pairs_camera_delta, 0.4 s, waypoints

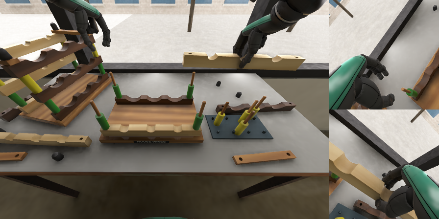R 251 -160 388, 1 70 72, -1 -72 70, 22, tips 16 28 124, 23 65 125, 6 65 125, -10 43 56, -22 42 51. L -224 -222 397, -1 70 71, -44 64 -63, 40, tips 15 -19 124, 23 -74 125, 6 -75 126, -10 -41 66, -22 -39 59. Base. Head 0 30. Camera 1185, 0 -70 -71

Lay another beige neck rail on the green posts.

R: position x=-113 y=+21 z=-45 rotation rx=-0.2 ry=-0.2 rz=+0.0 grip=-15 thumb thumb_x=+2 thumb_y=+23 thumb_z=-8 index index_x=-1 index_y=-12 index_z=-4 middle middle_x=+0 middle_y=-12 middle_z=-4 ring ring_x=+0 ring_y=-1 ring_z=+0 little little_x=+1 little_y=-1 little_z=+0 | L: position x=+0 y=+0 z=+0 grip=-1 thumb thumb_x=+0 thumb_y=+0 thumb_z=+0 index index_x=+0 index_y=+0 index_z=+0 ring ring_x=+0 ring_y=+0 ring_z=+0 little little_x=+0 little_y=+0 little_z=+0 | base forward=+0 left=+0 turn_left=+0.0 | head pan=-0.1 tilt=+0.0
